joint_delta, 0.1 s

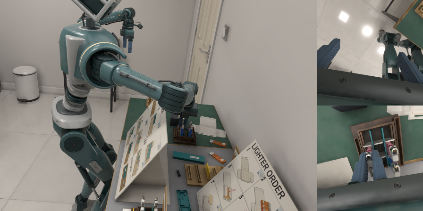R joints 86 60 -103 112 -95 65 -16, 425 -233 77, 7 17 -98, 93 -38 0, 10. L joints 108 89 -83 128 -74 109 -138, 298 366 281, 0 0 -100, 0 -100 0, 110. Torso joints 403. Base. Camera -126 -1148 708, 37 81 -46, 93 -36 11

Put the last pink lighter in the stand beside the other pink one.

R499500500499500499494510 B500500500
